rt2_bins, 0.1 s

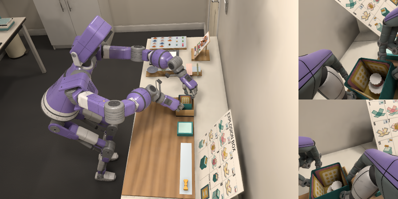R 639 -128 97, 40 47 -79, 76 -65 0, 13, tips 15 27 124, 15 67 125, 6 44 74, -10 40 66. L 706 -62 100, 7 -8 -99, -75 65 -10, 13, tips 15 -27 124, 15 -66 125, 6 -44 74, -10 -40 67. Base. Camera 597 -1232 1269, -8 70 -71, 100 2 -10

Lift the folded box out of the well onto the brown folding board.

0 128 128 130 128 128 128 222 128 128 128 128 128 128 128 128 128 128 128 128 128 128 130 128 128 128 222 128 127 128 128 128 128 128 128 128 128 128 128 128 128 128
